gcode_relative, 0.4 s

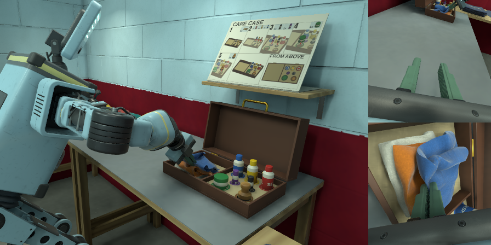R 448 -461 66, 65 -1 -76, 76 -3 65, 3. L 477 281 123, 12 -95 -28, -99 -12 -1, 31. Base. Camera -248 -1131 477, 67 70 -25, 72 -69 3

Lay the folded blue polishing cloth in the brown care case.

T1 G91 G1 X-0.3 Y0.0 Z-0.3 A0.0 B0.0 C0.0 S20.2
